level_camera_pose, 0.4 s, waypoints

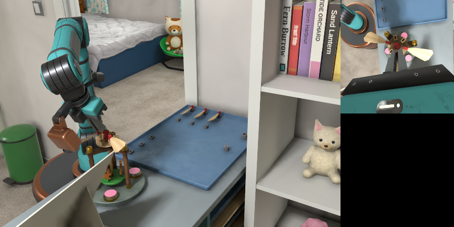R -237 478 969, 22 88 41, 88 0 -47, 7. Camera 1494, -2 42 91, 100 6 0
R441620492522588541588500453007

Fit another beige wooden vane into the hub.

R441620493522588542588500453000
